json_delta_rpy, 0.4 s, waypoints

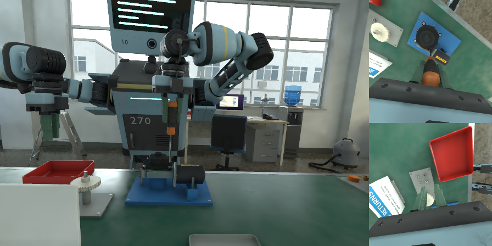R 441 -250 188, 1 0 -100, -100 2 -1, 19. L 441 99 248, -1 -1 -100, -32 95 -1, 29. Base. Camera 995 108 318, -99 6 -15, 5 100 4

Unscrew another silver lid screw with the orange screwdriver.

{"right": {"position": {"x": 0.2, "y": 0.0, "z": -0.3}}, "left": {"position": {"x": -0.9, "y": -0.7, "z": 3.1}, "rotation": {"roll": 0.7, "pitch": -0.3, "yaw": 33.2}, "grip": 0.00}, "base": {"forward": 0.2, "left": -0.2, "turn_left": 0.0}}
